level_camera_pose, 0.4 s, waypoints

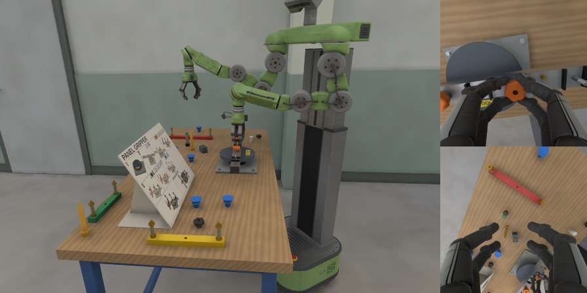R -185 269 1691, 0 100 0, 91 0 41, 48, tips 19 -32 147, 18 32 147, -18 32 147, -18 -32 147. L 87 455 1406, 0 100 0, 28 0 96, 8, tips 25 9 143, 18 -15 145, -18 -7 143, -18 14 145. Base. Camera 572, -1 33 94, 100 2 0
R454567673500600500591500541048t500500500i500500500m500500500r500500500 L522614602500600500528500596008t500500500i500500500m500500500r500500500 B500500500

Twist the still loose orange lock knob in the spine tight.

Ri500501500 L522614602500600500529500596042t493520503i500487502m500477504r500515502
